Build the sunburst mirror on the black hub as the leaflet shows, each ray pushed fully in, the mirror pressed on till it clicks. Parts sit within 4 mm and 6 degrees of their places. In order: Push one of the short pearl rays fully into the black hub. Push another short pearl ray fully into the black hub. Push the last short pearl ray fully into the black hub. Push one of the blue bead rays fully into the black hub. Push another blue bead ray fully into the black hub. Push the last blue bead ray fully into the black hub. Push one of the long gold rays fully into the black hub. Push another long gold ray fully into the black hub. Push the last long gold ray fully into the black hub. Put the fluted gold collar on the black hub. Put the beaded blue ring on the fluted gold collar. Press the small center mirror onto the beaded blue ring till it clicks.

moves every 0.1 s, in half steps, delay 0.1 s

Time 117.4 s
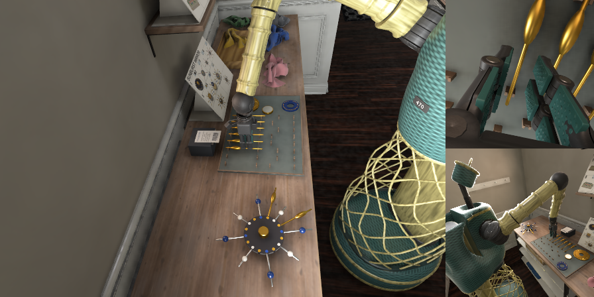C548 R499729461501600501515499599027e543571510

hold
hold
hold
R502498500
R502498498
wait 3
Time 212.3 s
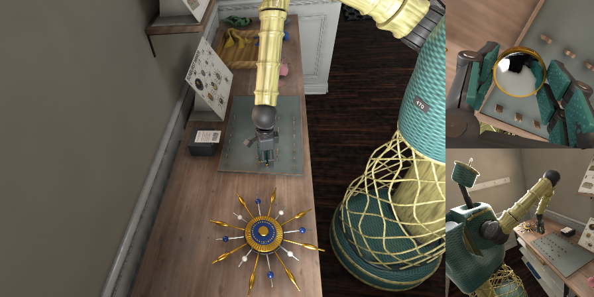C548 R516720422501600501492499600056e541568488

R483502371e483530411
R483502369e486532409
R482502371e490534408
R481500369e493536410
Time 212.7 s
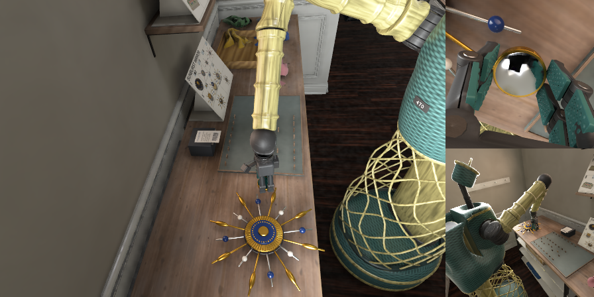C548 R512721394501600502492499600056e537576467

R483500369e495540410
R484502375e499540413
R486502393e502538425
R489500417
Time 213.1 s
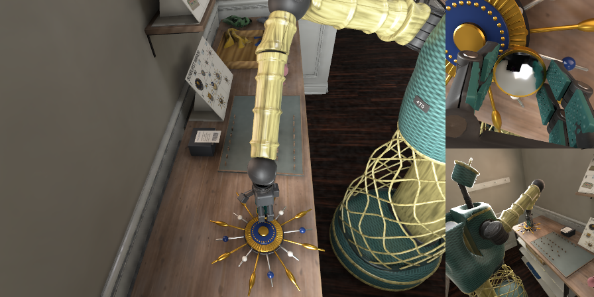C548 R509721365501600502492498600056e537585448

R491498449
R495500476
R497500492
hold
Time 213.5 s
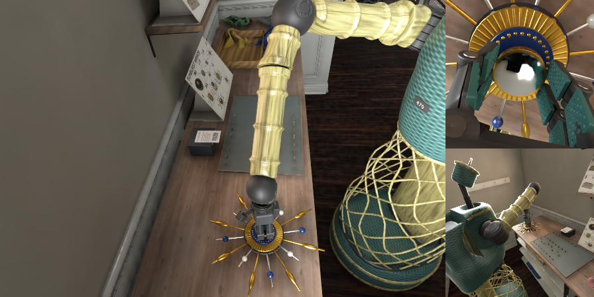C548 R507722356500600501492499600056e538588443

hold
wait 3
R500500502
hold
hold
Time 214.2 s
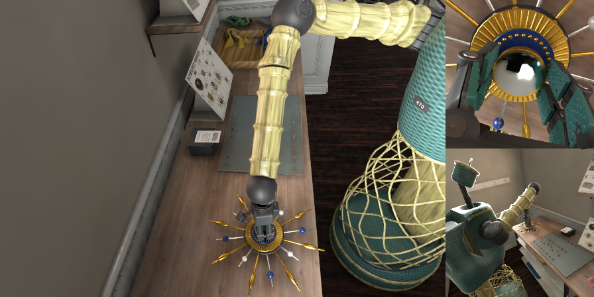C548 R507722356500600501492499600056e538587443

R500498500
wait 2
R500502500
R500504500
R500510500
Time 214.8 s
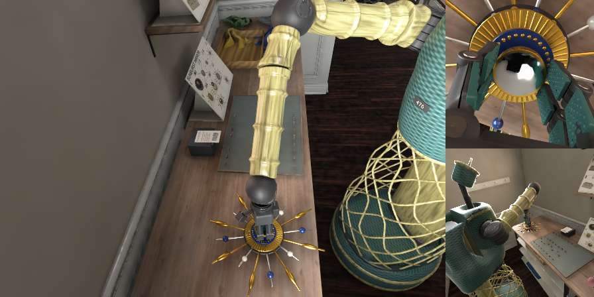C548 R507722356500600501492499600056e538588443

R500516500
R502520500
R500518500
R500512502
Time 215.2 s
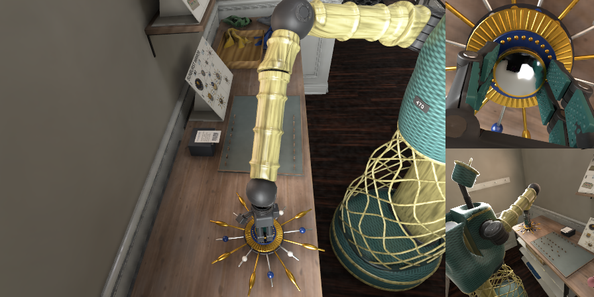C548 R507726356500600501492499600056e537590441

R500508502
R498508500
hold
hold
R500504500e497506504
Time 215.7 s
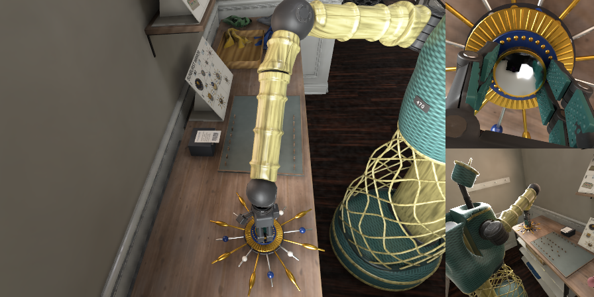C548 R507726356500600501492499600056e537590442

R500502500e497506504
R500498500e500500500
R500494500e502496500
Re502496498
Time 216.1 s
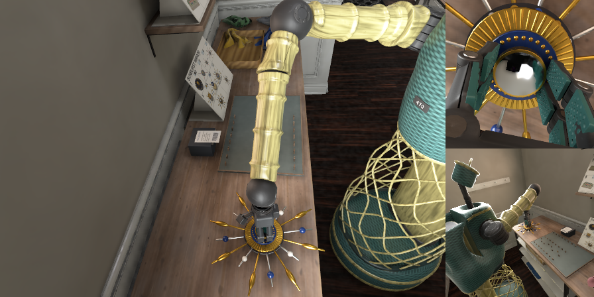C548 R507726356500600501492499600056e537590442

hold
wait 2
R500496500
R500498500500500500516
R500500500
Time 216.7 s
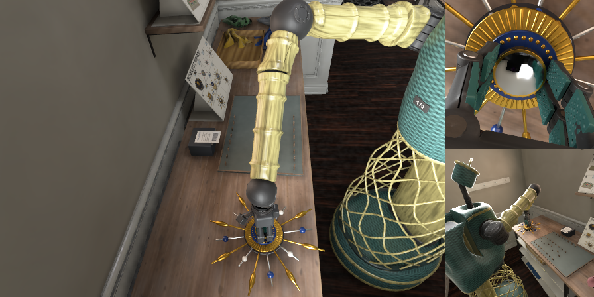C548 R507726356500600500492500600060e537590443

R500500500
hold
hold
R502494500
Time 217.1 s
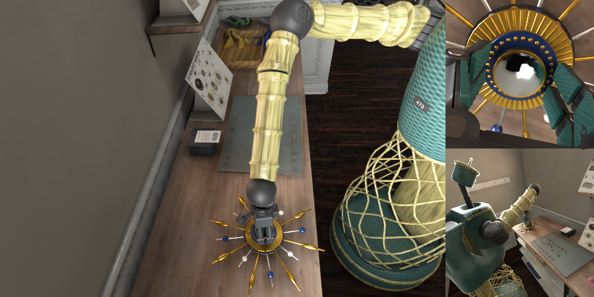C548 R507726356500600501492500600072e537590442

R500484500
R500462500
R502438502
R506412503e513444527
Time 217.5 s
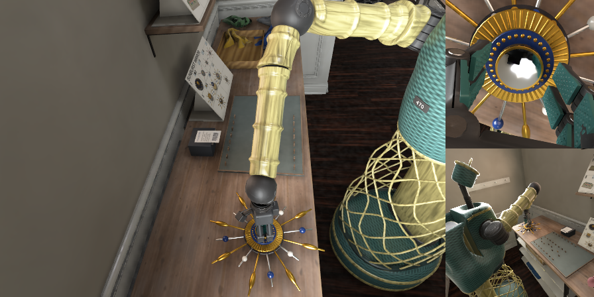C548 R507717356500600500492500600072e538584444

R511398509e516436534
R523392521e522424544
R538396529e526420549
R543408535e529426551
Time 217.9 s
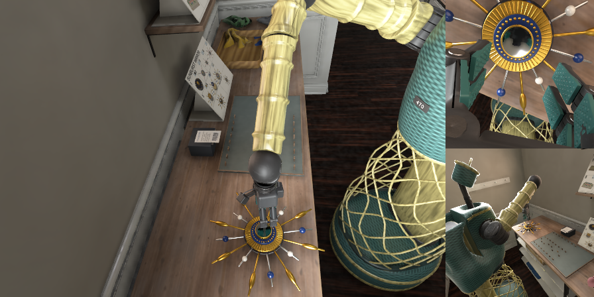C548 R512695360500600500492500600072e543568453

R543426533e526440545
R529454524e516462532
R514478512
R504494503
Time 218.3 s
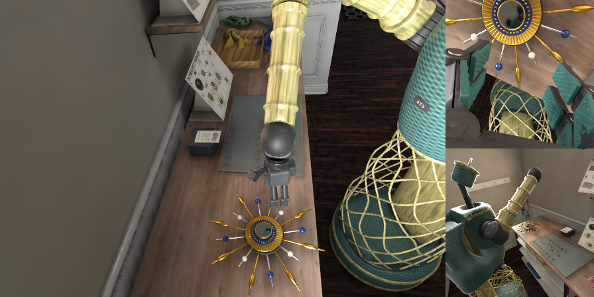C548 R518683365500600500492500600072e547558460

hold
hold
hold
hold
